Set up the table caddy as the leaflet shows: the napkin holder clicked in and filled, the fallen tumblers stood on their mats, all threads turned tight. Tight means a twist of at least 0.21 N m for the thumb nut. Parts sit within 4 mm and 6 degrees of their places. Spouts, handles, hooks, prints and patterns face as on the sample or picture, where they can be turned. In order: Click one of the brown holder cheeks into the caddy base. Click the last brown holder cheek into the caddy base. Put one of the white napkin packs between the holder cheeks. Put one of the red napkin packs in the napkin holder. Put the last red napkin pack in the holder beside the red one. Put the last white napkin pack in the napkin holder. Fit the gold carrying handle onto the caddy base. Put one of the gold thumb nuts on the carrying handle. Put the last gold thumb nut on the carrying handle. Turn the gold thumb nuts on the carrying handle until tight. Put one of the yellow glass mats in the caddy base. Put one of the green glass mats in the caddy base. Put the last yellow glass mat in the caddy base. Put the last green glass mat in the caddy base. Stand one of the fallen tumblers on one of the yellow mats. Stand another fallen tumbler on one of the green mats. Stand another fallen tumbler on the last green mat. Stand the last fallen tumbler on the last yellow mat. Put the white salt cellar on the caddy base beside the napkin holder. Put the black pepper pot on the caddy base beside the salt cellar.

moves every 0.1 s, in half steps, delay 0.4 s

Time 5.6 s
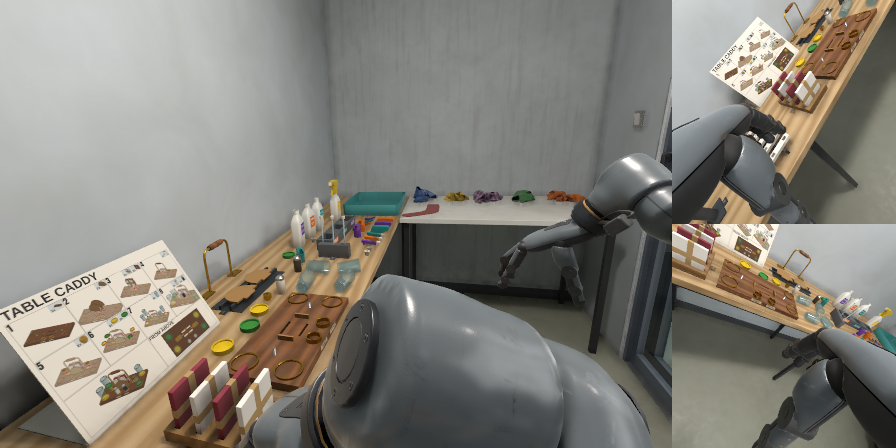C516 R589576389500600500431500572096t517487622i529606624m506607625r482607621e684576380 L494575303499600500570501428096t517513622i529394623m506393625r482393621e515580211

hold
R500496500 L500496500
R500490500e500490500 L500490500e500490500
R500480500e500478500 L500480500e500478500
R500470500e502468499 L502470499e501468497
R502460499e498464501 L502460499e499464503
R502450499e496458501 L500452500e498458504
R500450500e496454501 L500448500e498454504
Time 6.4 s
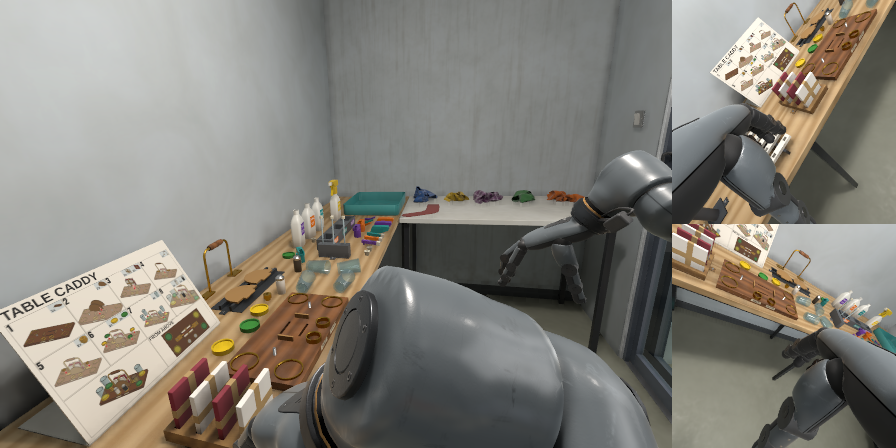C516 R589575389500600500431500572096t517487622i529606624m506607625r482607621e684575380 L494574303499600500570501428096t517513622i529394623m506393625r482393621e515580211

R500454500e498454501 L500452500e500454500
R500454500e500454500 L500454500e500454500
R500456500e500454500 L500456500e500454500
R500454500e500454500 L500454500e500454500
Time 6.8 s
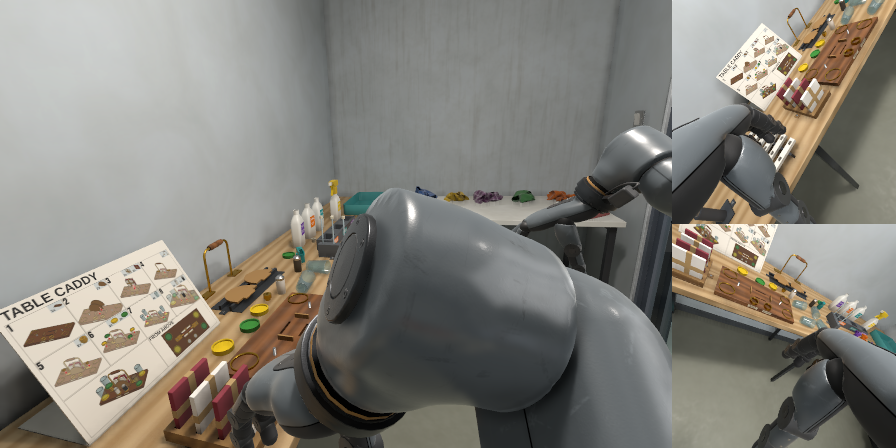C516 R589565389500600500431500572096t517487622i529606624m506607625r482607621e684567380 L494565303499600500570501428096t517513622i529394623m506393625r482393621e515572212

R500454500e500454500 L500454500e500454500
R500454500e500454500 L500454500e500454500
R502454499e500454500 L500454500e500454500
R502454499e502454499 L500454500e500454500
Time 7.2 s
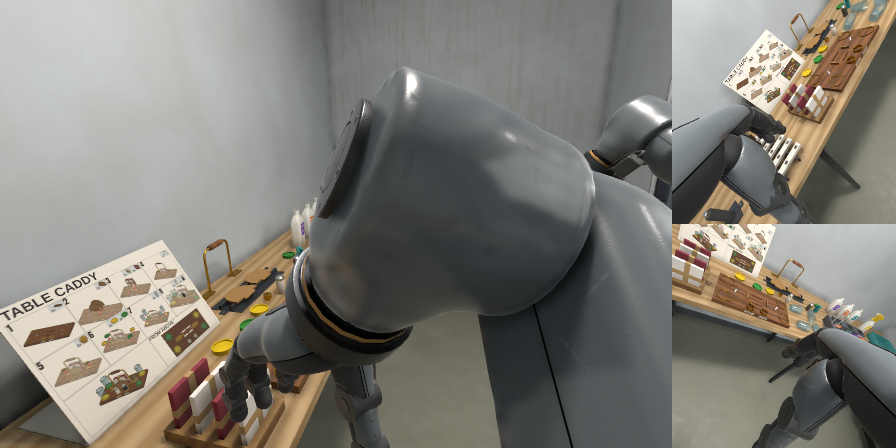C516 R589555389500600500431500572096t517487622i529606624m506607625r482607621e683557380 L494555303499600500570501428096t517513622i529394623m506393625r482393621e515562212

R500460500e502458499 L502460499e502458499
R500466500e500466500 L502466499e502466499
R500466500e498468501 L500468500e498470501
R500462500e500462500 L498462501e500464500
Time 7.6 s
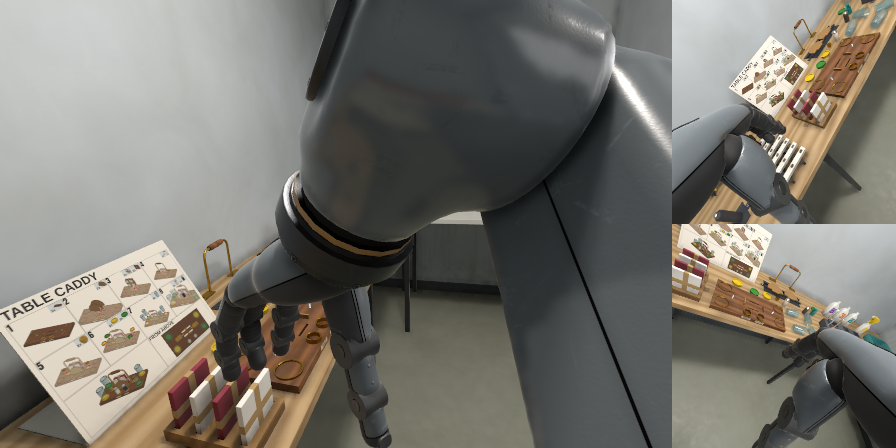C516 R589545389500600500431500572096t517487622i529606624m506607625r482607621e683547380 L494544303499600500570501428096t517513622i529394623m506393625r482393621e515552212

R500462500e500462500 L500462500e500462500
R500464500e500464500 L502462499e500462500
R500462500e500464500 L502464499e500464500
R500464500e500464500 L500466500e500464500
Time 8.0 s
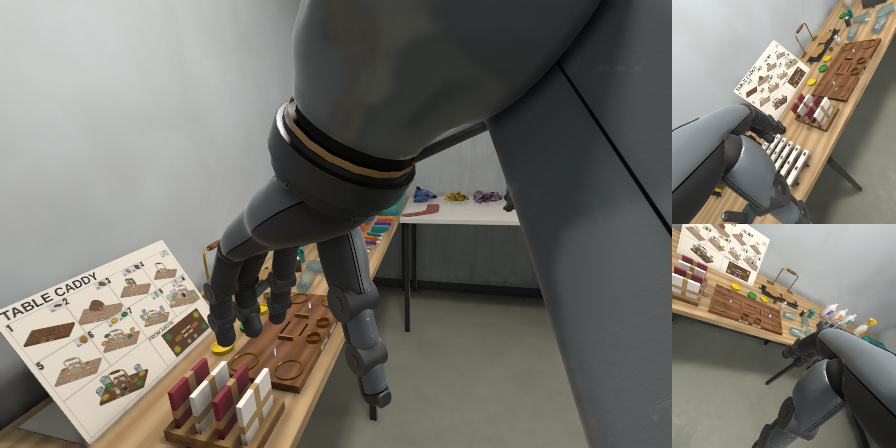C516 R589538389500600500431500572096t517487622i529606624m506607625r482607621e683539380 L494537303499600500570501428096t517513622i529394623m506393625r482393621e515544212

R500462500e500464500 L500464500e500464500
R499464498e500464500 L500464500e500464500
R502466499e500466500 L500466500e500466500
R502470499e503466501 L500470500e501466497
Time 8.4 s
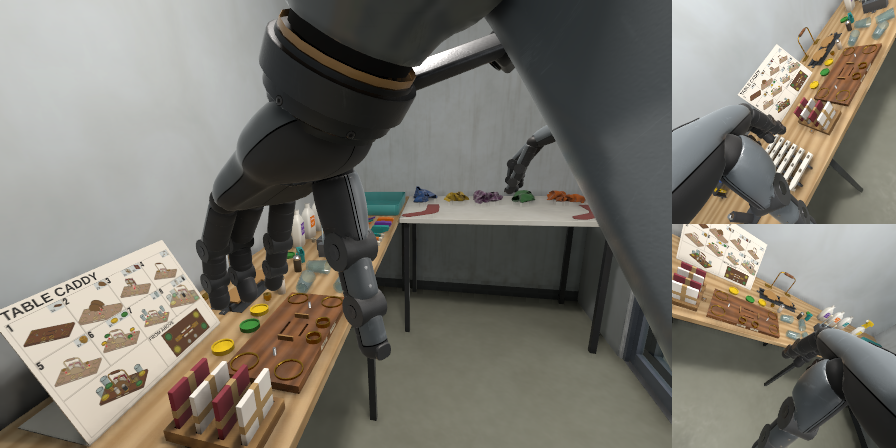C516 R589530389500600500431500572096t517487622i529606624m506607625r482607621e683531380 L494529303499600500570501428096t517513622i529394623m506393625r482393621e515536212

R500478500e506466498 L500476500e503468493
R500488500e506478498 L500486500e501478494
hold
hold
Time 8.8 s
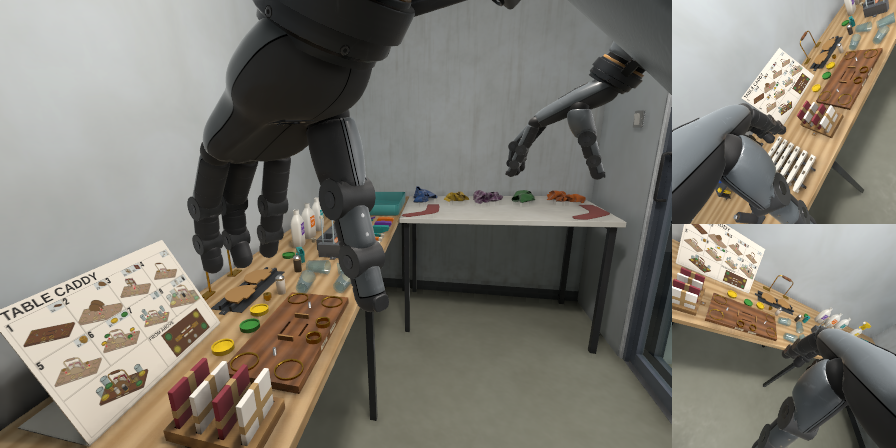C516 R589522389500600500431500572096t517487622i529606624m506607625r482607621e683524380 L494521303499600500570501428096t517513622i529394623m506393625r482393621e515528212

L500498500
hold
hold
B501500499
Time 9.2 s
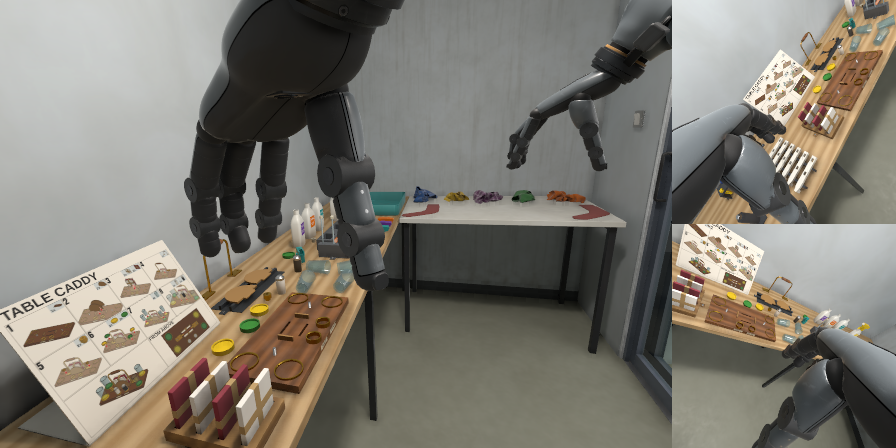C516 R589520389500600500431500572096t517487622i529606624m506607625r482607621e684519380 L494519303499600500570501428096t517513622i529394623m506393625r482393621e515524211

B506500497
B513500494
B520500490
B527500485
B534499482
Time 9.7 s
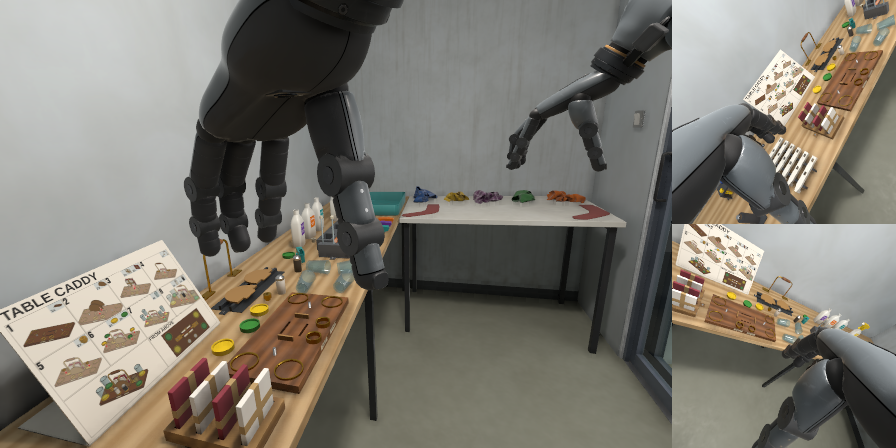C516 R589520389500600500431500572096t517487622i529606623m506607625r482607621e684519380 L494519303499600500570501428096t517513622i529394623m506393625r482393621e515524211

B540499479
L501500504 B546499478
R499500503 B551499476
B556499472
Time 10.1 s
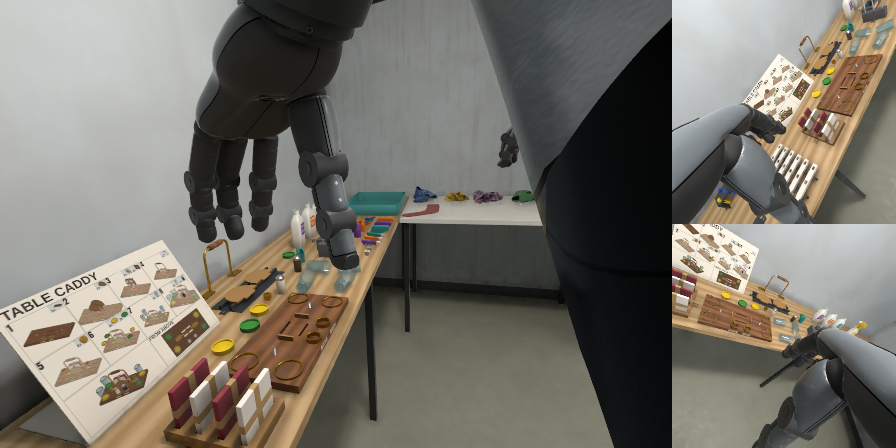C516 R587520396500600500433500574096t517487622i529606624m506607625r482607621e682519384 L490519312499600500568501426096t517513622i529394623m506393625r482393621e509524220

B560498470
B564498468
B567498467
B570498467
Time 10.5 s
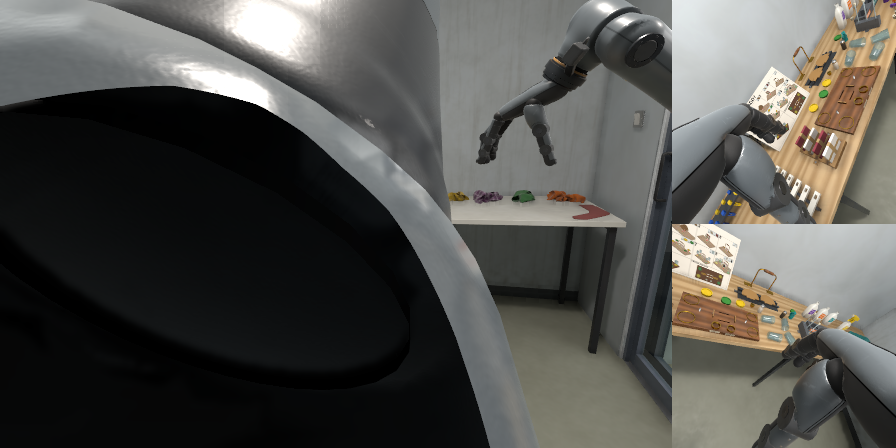C516 R583520413500600500438500578096t517487622i529606624m506607625r482607621e677519395 L481519336499600500563501422096t517513622i529394623m506393625r482393621e493524243

R501500502 B571498466
B572498465
L501500502 B572497465
B571497464
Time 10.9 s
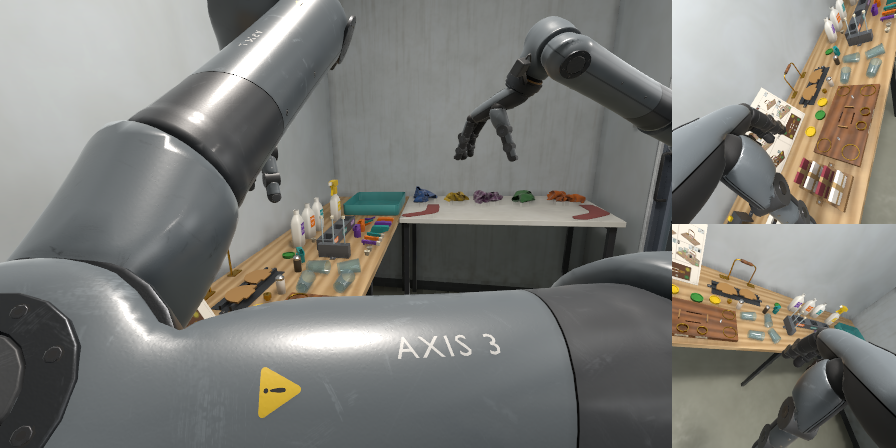C516 R580520438500600500445500584096t517487622i529606624m506607625r482607621e672519411 L471519371499600500555501417096t517513622i529394623m506393625r482393621e475524277

B569497466
B567498469
B564498471
B561498471
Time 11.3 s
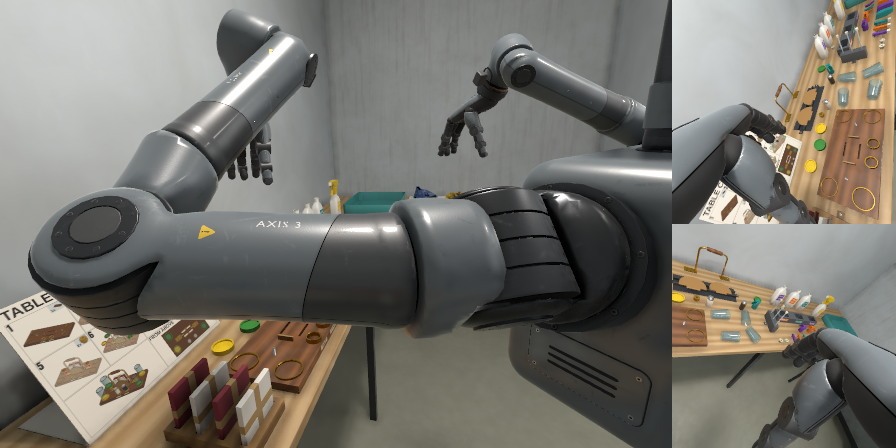C516 R579520466500600500455500589096t517487622i529606623m506607625r482607621e668519430 L464519411499600500546501411096t517513622i529394623m506393625r482393621e457524317

B557498472
B552498475
B546499479
B540499482
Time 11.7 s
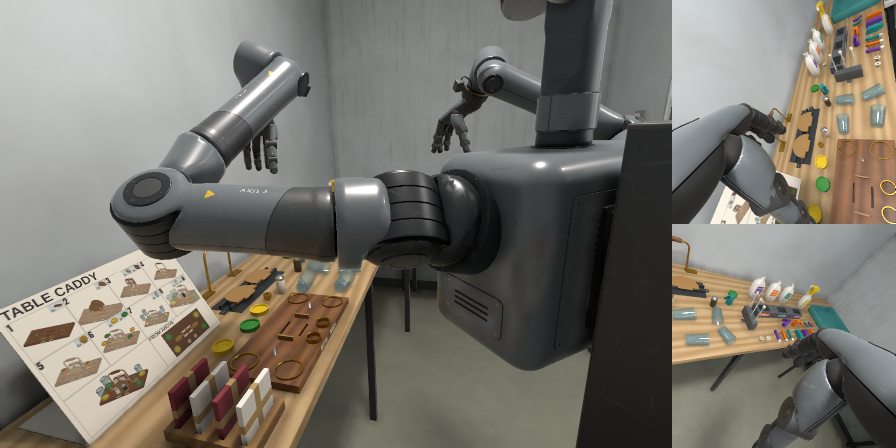C516 R581520493500600500464500593096t517487622i529606624m506607625r482607621e666519448 L461519450499600500537501407096t517513622i529394623m506393625r482393621e445524357

R498498494 L499496491 B535499484
L497498492 B528499486
B521499491
B514500495
